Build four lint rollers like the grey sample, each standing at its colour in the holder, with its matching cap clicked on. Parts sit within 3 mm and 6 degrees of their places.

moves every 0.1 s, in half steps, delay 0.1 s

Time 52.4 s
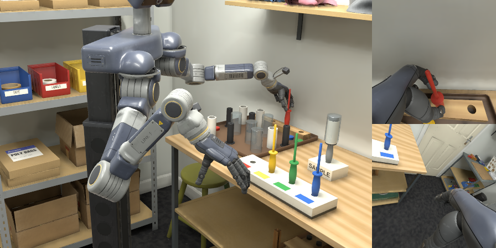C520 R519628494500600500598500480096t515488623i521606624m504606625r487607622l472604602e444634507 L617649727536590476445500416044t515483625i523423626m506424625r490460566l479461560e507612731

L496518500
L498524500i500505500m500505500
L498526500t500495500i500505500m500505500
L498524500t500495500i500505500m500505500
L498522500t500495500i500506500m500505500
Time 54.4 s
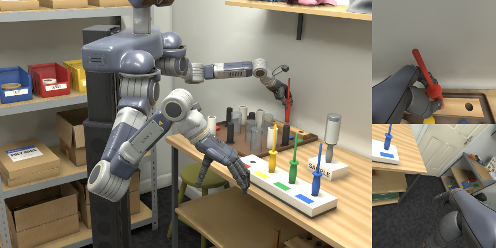C520 R519628494500600500598500480096t515488623i521606624m504606625r487607622l472604602e444634508 L614643721535591476443500418016t515468624i524438625m507437625r491461558l479461553e505610732

L454466415500510500500e490496505
L452470411500512500500e492496505
L451472409500514502500r499499499l500499499e500494502
L452472411500514502500e506494500
L452474411500514500500e512492497
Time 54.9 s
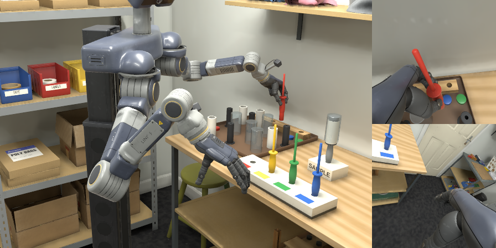C520 R519628494500600500598501480096t515488623i521606624m504606625r487607622l472604602e444634508 L602635699532591473435500424016t515468624i524438625m507437625r490459557l479459552e504609733

L451476409500514500500t503476491r500498499l500499499e518492497
L451480407500514502500e527494492
L451484407500516502500e531494490
L451490409500516502500e537492485
L451498409500516502500e543500479
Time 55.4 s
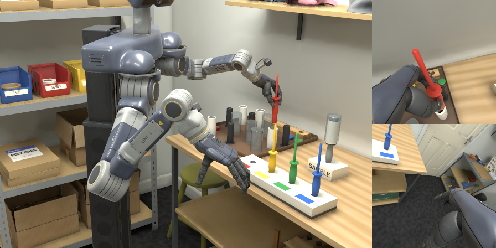C520 R519628494500600500598501480096t515488623i521606624m504606625r487607622l472604602e444634508 L589630674528591470426501433016t516468624i524438625m507437625r490457556l478458551e509607732

L451504409500514502500e548504474
L449512409500514502500e552502470
L451518409500514500500e554504464
L452522411500514500500e557510456
L452524411500514502500e560512446
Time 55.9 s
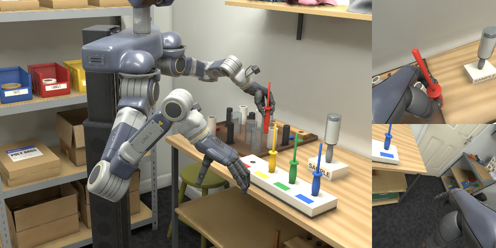C520 R519628494500600500598501480096t515488623i521606624m504606625r487607622l472604602e444634508 L576633648523592467417500444016t516468624i524438625m507437625r490457556l478458551e522607724

L452524413500514502500e560512440
L454524415500512502500e559512430
L454524419500510500500e555514424
L463528434500508500500e539516435
L473532454500506500500e521518452
